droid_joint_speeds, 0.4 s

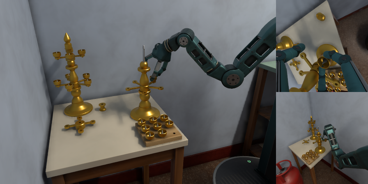R joints 26 29 108 -21 -78 -157, 546 -284 898, 31 -24 -92, -54 76 -37, 55, tips 0 -56 152, 11 6 153, -34 19 153. Torso joints 565. Base. Camera 890 656 1252, -25 -88 -41, -96 28 -3

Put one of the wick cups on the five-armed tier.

[0.00, 0.00, 0.00, 0.00, 0.00, 0.00, 0.58, 0.000, 0.000, 0.000, 0.017, 0.007, 0.004, -0.030, 0.018, 0.006, 0.000, 0.000, 0.000, 0.000]
